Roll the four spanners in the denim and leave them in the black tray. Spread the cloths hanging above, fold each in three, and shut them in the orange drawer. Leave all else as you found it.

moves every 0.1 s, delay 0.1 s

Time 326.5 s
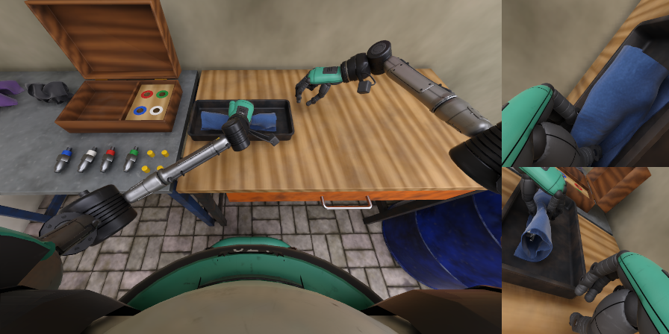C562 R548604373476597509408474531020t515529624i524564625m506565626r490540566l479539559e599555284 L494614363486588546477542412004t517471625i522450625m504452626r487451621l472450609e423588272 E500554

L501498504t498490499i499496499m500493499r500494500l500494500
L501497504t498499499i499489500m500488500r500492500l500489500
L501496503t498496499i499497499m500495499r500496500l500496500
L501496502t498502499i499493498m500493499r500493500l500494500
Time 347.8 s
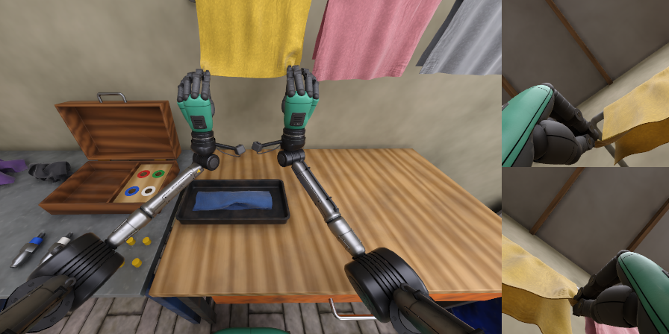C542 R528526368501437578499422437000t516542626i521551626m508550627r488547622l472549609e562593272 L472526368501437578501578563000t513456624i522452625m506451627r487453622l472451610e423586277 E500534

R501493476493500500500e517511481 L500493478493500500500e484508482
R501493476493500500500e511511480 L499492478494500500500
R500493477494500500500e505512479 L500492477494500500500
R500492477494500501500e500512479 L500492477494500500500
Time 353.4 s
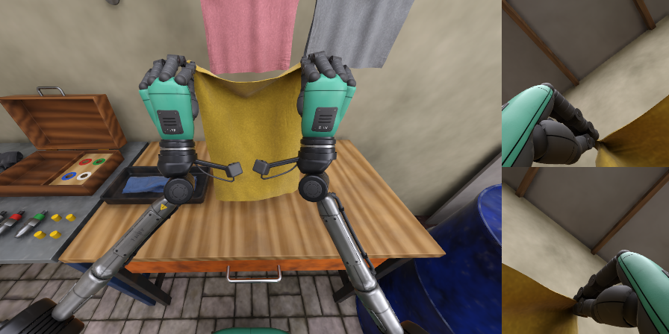C542 R527517339501462593499407462000t516543626i521551626m508549627r488547622l472549609e565606247 L471517340501462593500593538000t513455624i522452625m506450627r487453622l472451610e413597255 E500534

hold
hold
hold
hold
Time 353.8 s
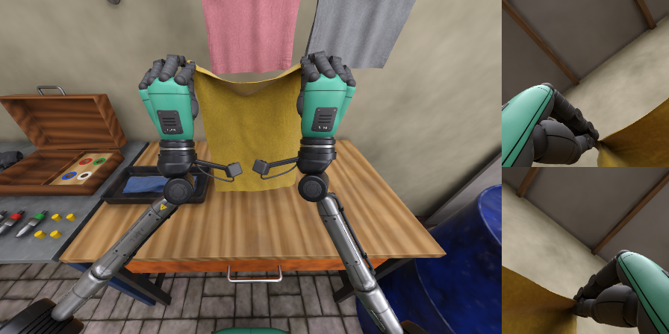C542 R527517339501462593499407462000t516543626i521551626m508549627r488547622l472549609e565606247 L471517340501462593500593538000t513455624i522452625m506450627r487453622l472451610e413597255 E500534

hold
hold
hold
hold
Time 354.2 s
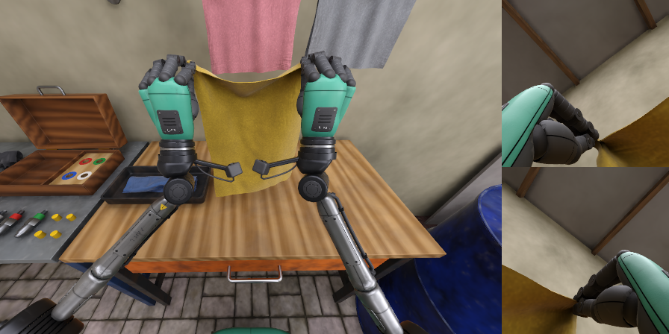C542 R527517339501462593499407462000t516543626i521551626m508549627r488547622l472549609e566606247 L471517340501462593500593538000t513455624i522452625m506450627r487453622l472451610e413597255 E500534

hold
hold
hold
hold
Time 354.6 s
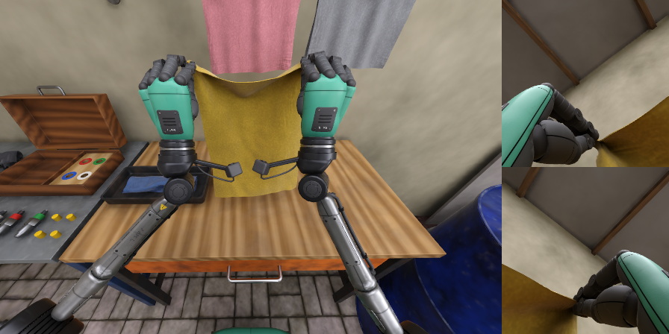C542 R527517339501462593499407462000t516543626i521551626m508549627r488547622l472549609e566606247 L471517340501462593500593538000t513455624i522452625m506450627r487453622l472451610e413597255 E500534

hold
hold
hold
hold
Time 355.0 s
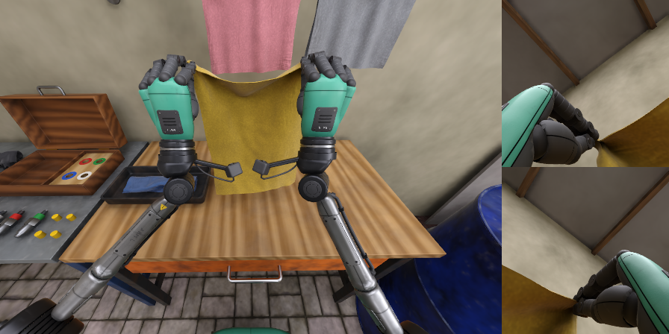C542 R527517339501462593499407462000t516543626i521551626m508549627r488547622l472549609e566606247 L471517340501462593500593538000t513455624i522452625m506450627r487453622l472451610e413597255 E500534

hold
hold
hold
hold
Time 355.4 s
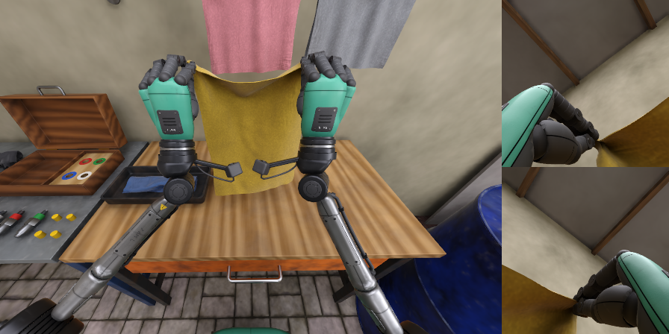C542 R527517339501462593499407462000t516543626i521551626m508549627r488547622l472549609e566606247 L471517340501462593500593538000t513455624i522452625m506450627r487453622l472451610e413597255 E500534

hold
hold
hold
hold
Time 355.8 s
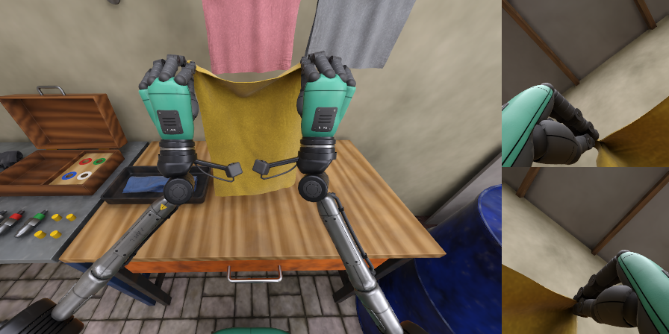C542 R527517339501462593499407462000t516543626i521551626m508549627r488547622l472549609e566606247 L471517340501462593500593538000t513455624i522452625m506450627r487453622l472451610e413597255 E500534

hold
hold
hold
hold
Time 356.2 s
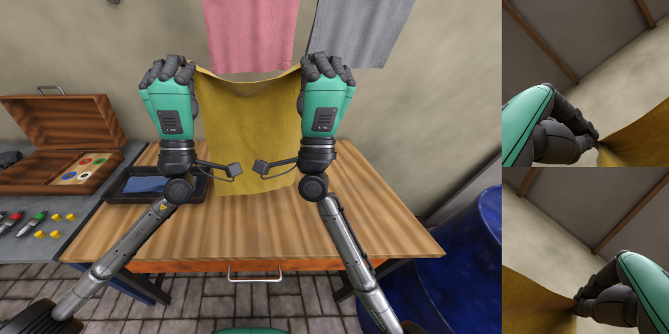C542 R527517339501462593499407462000t516543626i521551626m508549627r488547622l472549609e566606247 L471517340501462593500593538000t513455624i522452625m506450627r487453622l472451610e413597255 E500534

hold
hold
hold
hold
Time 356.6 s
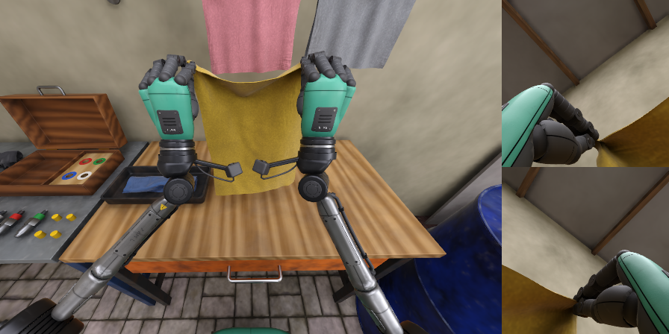C542 R527517339501462593499407462000t516543626i521551626m508549627r488547622l472549609e566606247 L471517340501462593500593538000t513455624i522452625m506450627r487453622l472451610e413597255 E500534

hold
hold
hold
hold
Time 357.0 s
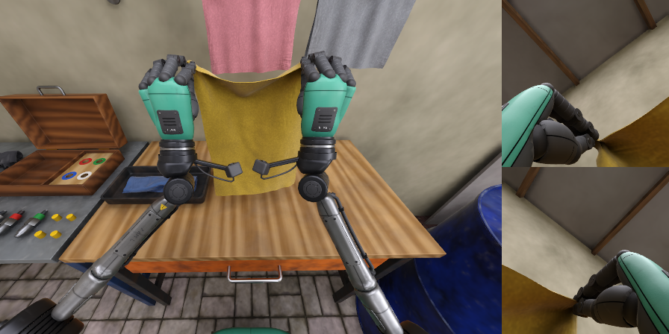C542 R527517339501462593499407462000t516543626i521551626m508549627r488547622l472549609e566606247 L471517340501462593500593538000t513455624i522452625m506450627r487453622l472451610e413597255 E500534

hold
R500500505499500500500 L500500505499500500500
R500500510497500500500e498498507 L499499510497500500500
R500500516495500500500e498497511 L499500516495500500500
R499500521494500500500e497496513 L499500520494500500500
R499501524493500500500e494495514 L498500524493500500500
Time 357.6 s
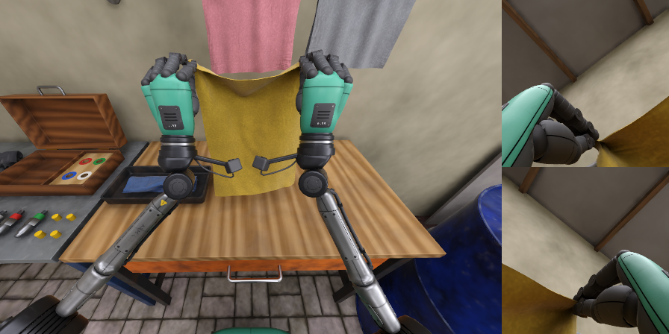C542 R528517343501466594499406466000t516543626i521551626m508549627r488547622l472549609e565606249 L471517344501466594500594534000t513455624i522452625m506450627r487453622l472451610e415597257 E500534

R499501526492500500500e493495515 L498501526493500500500
R499502527492500500500e492495515 L498502527492500500500
R500502527492500500500e492494515 L499501527492500500500
R500502527492500500500e494493515 L499502527492500500500
